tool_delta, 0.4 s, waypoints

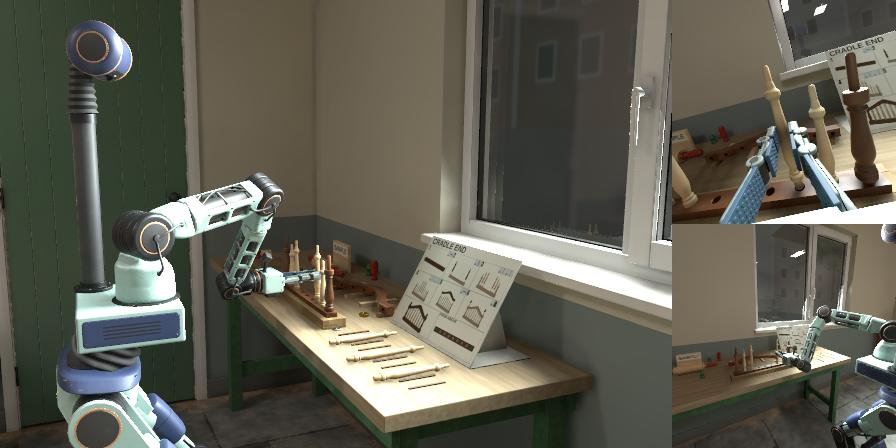R -73 454 1934, 89 0 46, 46 0 -89, 17. Base. Camera 592, 0 15 99, 100 0 0

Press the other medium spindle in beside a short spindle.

R479500500500500500483 B500500500
